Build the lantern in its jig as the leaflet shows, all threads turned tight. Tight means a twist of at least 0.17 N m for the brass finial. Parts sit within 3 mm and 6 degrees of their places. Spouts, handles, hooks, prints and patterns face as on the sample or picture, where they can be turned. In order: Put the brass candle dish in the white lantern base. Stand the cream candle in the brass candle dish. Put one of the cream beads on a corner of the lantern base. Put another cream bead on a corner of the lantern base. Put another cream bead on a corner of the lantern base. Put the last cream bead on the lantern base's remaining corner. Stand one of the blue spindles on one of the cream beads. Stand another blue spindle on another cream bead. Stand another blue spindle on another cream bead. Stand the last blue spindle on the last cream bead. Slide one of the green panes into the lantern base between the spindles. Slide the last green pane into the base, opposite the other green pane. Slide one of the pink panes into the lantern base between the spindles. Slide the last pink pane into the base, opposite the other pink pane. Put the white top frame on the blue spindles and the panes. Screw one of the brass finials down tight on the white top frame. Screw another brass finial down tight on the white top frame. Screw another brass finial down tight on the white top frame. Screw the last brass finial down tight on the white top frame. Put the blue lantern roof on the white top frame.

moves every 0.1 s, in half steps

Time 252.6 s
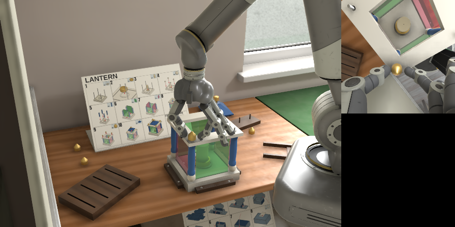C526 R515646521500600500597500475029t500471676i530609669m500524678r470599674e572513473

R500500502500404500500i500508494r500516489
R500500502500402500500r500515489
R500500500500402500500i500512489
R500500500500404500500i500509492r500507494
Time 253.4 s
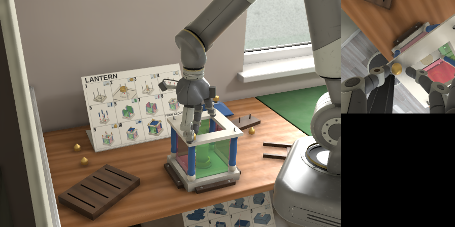C526 R515646522500600500533500594032t500471676i530622659m500527678r470621660e573513475

R500500500500404500500
R500500500500402500500r500503497
R498500500500404500500
R498500500500404500500
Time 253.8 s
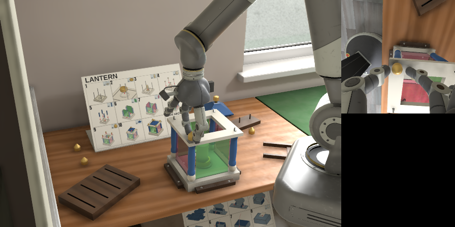C526 R514647522500600500452500588032t500471676i530625657m500527678r470621660e574513476

R500500500498404500500
R500500500498404500500r500503497
R500500498500402500500
R500500498500402500500
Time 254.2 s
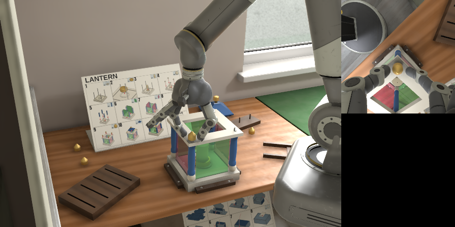C526 R514647522500600500409500541032t500471676i530625657m500527678r470621661e575513477

R500500498500404500500r500503497
R500500500500404500500
R500500500500406500500r500503497
R500498498500434500500r500503497
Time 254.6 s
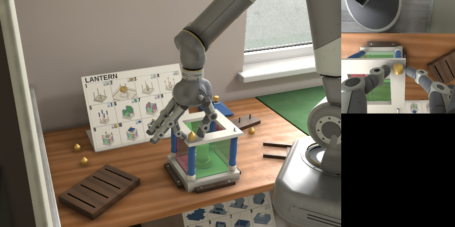C526 R514647521500600500408500460032t500471676i530625657m500527678r470619662e575513478

R500500500500466500500r500503497
R500500500500486500500r500503497
R500500500500494500500r500503497
hold
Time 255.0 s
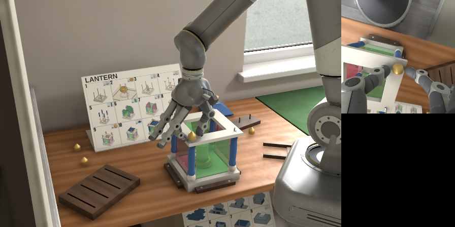C526 R514647521500600500416500445032t500471676i530625657m500527678r470617664e576513478

Rr500505496
R500500500500500500500
hold
Rt500504500m500497500r500506494
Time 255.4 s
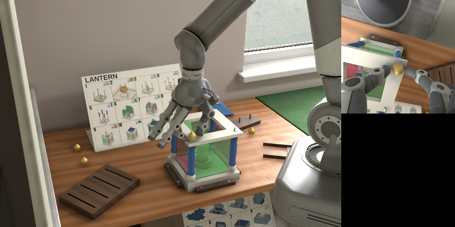C526 R514647521500600500417500444032t500471676i530625657m500527678r470620662e576513478

R500500500500502500500t500506500m500495500
R500502498500506500500
R500502498500514500500t500506500m500495500
R500502498500524500500t500501500m500495500
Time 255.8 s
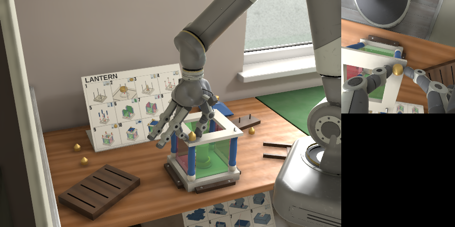C526 R514647521500600500415500447023t500476676i530625657m500522678r470620661e575513478

R500500498500550500500m500495500
R498500498500580500500t500503499i500499500m500498499
R498500500500596500500t500507498i500497503m500494498r500503497
R500500502500598500500t500510497i500493506m500490496r500499501
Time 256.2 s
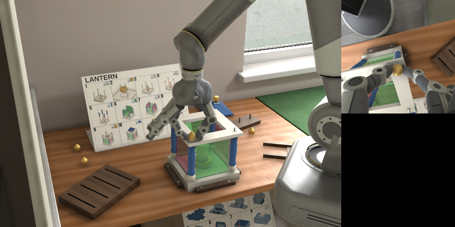C526 R514647521500600500400500501021t500476676i530624658m500520678r470619662e575513478

R500500502500598500500t500510497i500492506r500495504
R500500500500598500500t500510497i500492506m500489496r500494505
R500500500500600500500i500492506r500493505
R500502500500600500500i500492505r500494504
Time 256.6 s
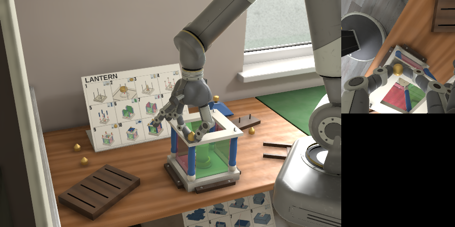C526 R514647521500600500421500562019t500478676i530616664m500520678r470614666e574513477

R500500500500598500500i500492505
R500500500500598500500i500492505m500488496
R502502502500600500500i500492505r500502498
R502502500502596500500i500492505
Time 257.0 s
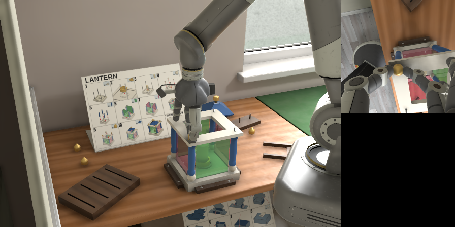C526 R514647521500600499494501600018t500478676i530605671m500520678r470604673e573513476

R502502500502568500500i500491504
R500502500500536500500
R500502500500516500500t500508497i500495502
R500502500500506500500
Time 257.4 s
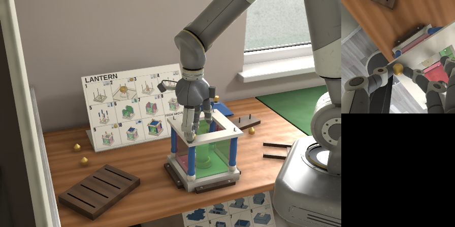C526 R514647521500600500529500596018t500478676i530596675m500520678r470602674e573513475

R500502500500502500500
hold
hold
Rt500511496i500502499m500484494r500507495
R500502500500502500500t500519492i500505498m500471487r500509494
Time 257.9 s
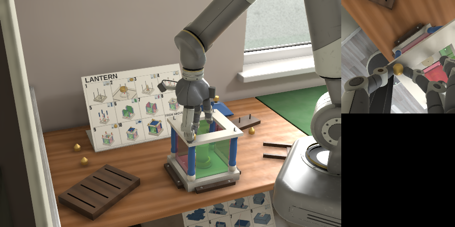C526 R514647521500600500530500596018t500478676i530595676m500520678r470602674e573513475

R500502500500504500500t500528487i500504498m500458477r500508495
R500502500500506500500t500528486i500501500m500458476r500506496
R500502500500512500500t500528486i500498501
R500502500500524500500i500497502
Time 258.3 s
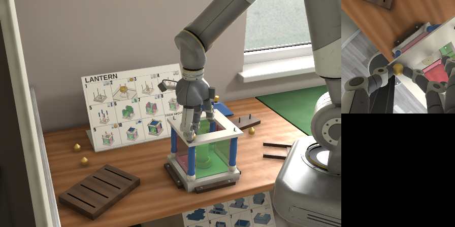C526 R514647521500600500535500594016t500479675i530598675m500519677r470606672e573513475

R500500500500554500500i500497501r500502498
R502500500500584500500
R502502500500596500500
R502502500500592500500
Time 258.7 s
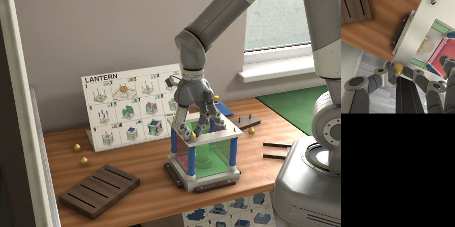C526 R514647521500600500578500562016t500479675i530595676m500519677r470602674e572513474

R502500500500566500500
R502500500500536500500
R500502500500516500500
R500502502500508500500
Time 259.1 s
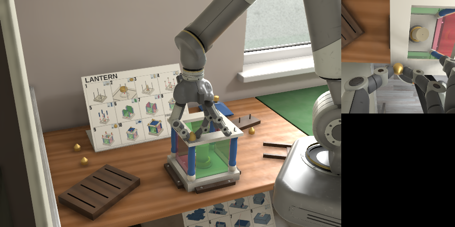C526 R514647521500600500594500535016t500479675i530595676m500519677r470602674e572513473

hold
hold
R500500502t500522491m500468485r500505497
Rt500508497m500488496r500502499
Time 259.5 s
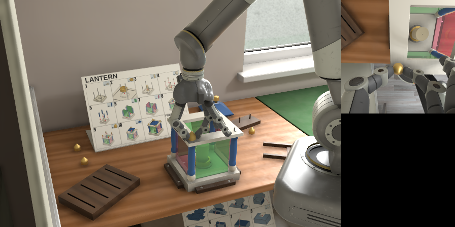C526 R514647521500600500594500533016t500479675i530595676m500519677r470603674e572513473

Rt500499500m500501500r500501500
Rt500498500m500502500
R500502502t500497500m500503500
Rt500496500m500504500r500498501
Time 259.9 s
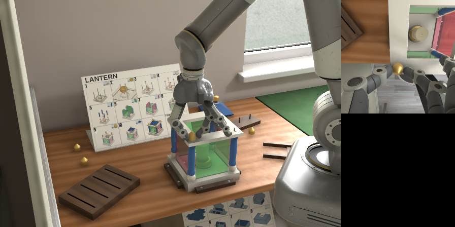C526 R514647521500600500595500533023t500476676i530595676m500522678r470603674e572513473

Rt500487500i500514493m500513500r500511493
Rt500483499i500517491m500514500r500513491
Rt500488500i500521488
Rt500494500i500516489r500509493
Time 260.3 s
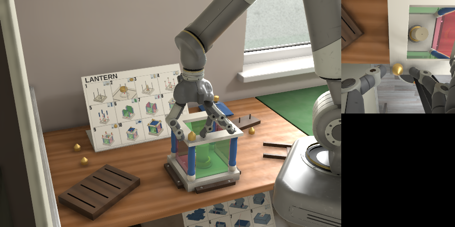C526 R514647521500600500595500532050t500462676i530615665m500535678r470614666e572513473

Ri500512490r500511491
R500496500i500506495
R500486500i500505496
R500468500r500503497
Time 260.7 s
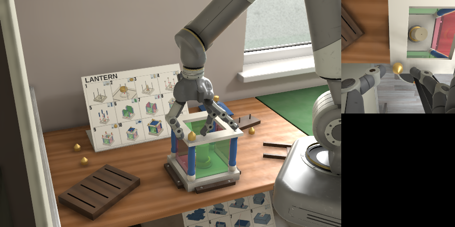C526 R514646521500600500595500533051t500461676i530621660m500536678r470623658e573513473

R502446502500498500500i500504496
R508430511500488500500
R519428527500468500500i500503497
R531440545498450498500i500504496
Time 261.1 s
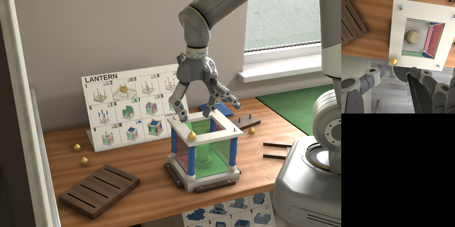C526 R517630525500600500588500548051t500461676i530621660m500536678r470624657e582511471

R537464554498440498500
R537488556500436500500
R538504558500434500500
R540512557500434500500
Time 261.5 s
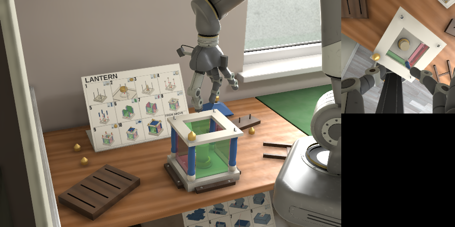C526 R526628538500600500555501584051t500461676i530621660m500536678r470625657e583511472

R540518557500434500500
R542522557502434500500
R540526557502434500500
R540528557500434500500
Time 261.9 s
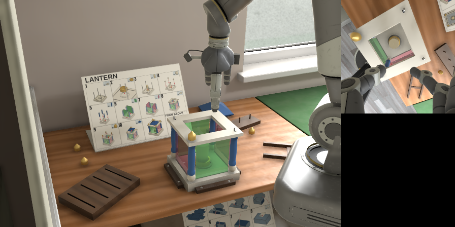C526 R535633550500600500507500600051t500461676i530621660m500536678r470625657e579512477

R540530557500434500500
R542534557502434500500
R539536555502434500500
R539538555502434500500
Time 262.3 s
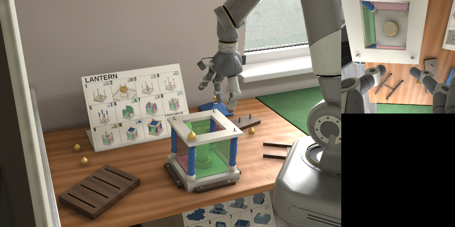C526 R543641563500600500458500591051t500461676i530621660m500536678r470625657e574515486

R540540557500434500500
R540540557500434500500
R542542557502434500500
R542544557502434502500
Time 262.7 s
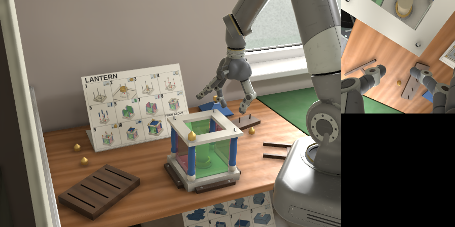C526 R551649574501600500423501564051t500461676i530621660m500536678r470625657e572520498

R541544555500434502500
R540546557500434500500
R540548557502434500500
R539550555502434502500
